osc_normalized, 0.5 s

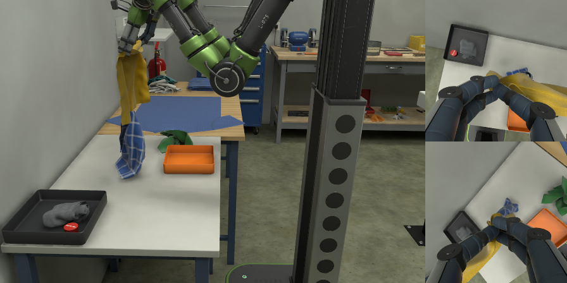R 576 -152 503, 40 -1 -91, -63 -73 -27, 0, tips 0 -5 145, 12 4 146, -12 5 147. L 576 69 503, 41 0 -91, 7 -100 4, 0, tips 0 4 144, 12 -5 145, -12 -3 147. Base. Camera 300 1297 686, 0 -93 -37, -100 -1 1

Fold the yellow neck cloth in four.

[-0.080, 0.366, 0.077, -0.013, -0.087, 0.029, 0.99, 0.000, 0.000, 0.000, 0.000, 0.000, 0.000, 0.000, 0.000, 0.000, -0.079, 0.365, 0.074, -0.051, -0.077, 0.107, 1.00, 0.000, 0.000, 0.000, 0.000, 0.000, 0.000, 0.000, 0.000, 0.000, 0.000, 0.000, 0.000]
